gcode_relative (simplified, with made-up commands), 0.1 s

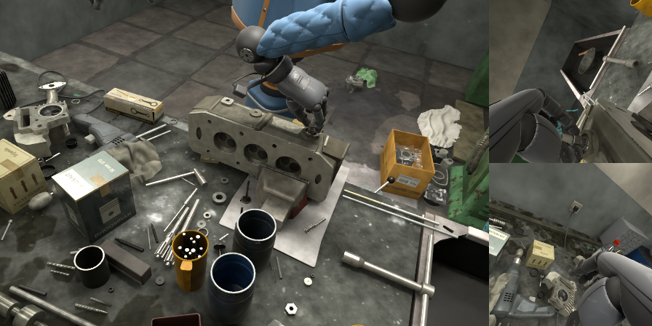R 524 79 366, 0 0 -100, 100 0 0, 96, tips 17 -13 122, 29 106 123, 6 107 125, -18 107 121. L 219 419 184, -45 -1 -89, 42 -89 -20, 4, tips 17 -34 123, 25 -63 126, 6 -45 64, -14 -43 57. Camera 712 892 647, -42 -61 -68, -87 49 9

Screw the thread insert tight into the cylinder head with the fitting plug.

T2 G91 G1 X0.6 Y-0.3 Z-0.5 A0.0 B-0.3 C4.7 S6.8
T2 M100 (thumb) -0.1 1.2 0.0
T2 M100 (index) 0.1 -1.7 -0.3
